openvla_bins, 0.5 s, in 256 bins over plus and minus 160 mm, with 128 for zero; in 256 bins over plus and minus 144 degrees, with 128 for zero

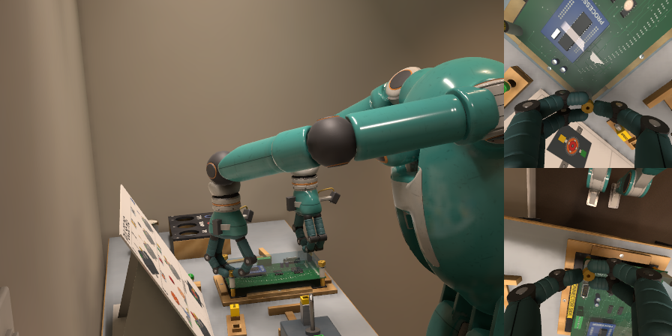R 131 190 1897, 7 98 18, 37 14 -92, 4, tips 0 -14 129, 12 8 131, -12 8 131. L -42 230 1749, 7 98 18, 78 6 -62, 4, tips 0 14 129, 12 -8 131, -12 -7 130. Base. Camera 600, -7 -98 -18

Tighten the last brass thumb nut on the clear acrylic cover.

128 126 128 128 122 127 18 128 121 130 128 133 129 128 133 130 128 126 128 128 122 127 18 128 135 131 128 122 130 128 123 130 128 128 128
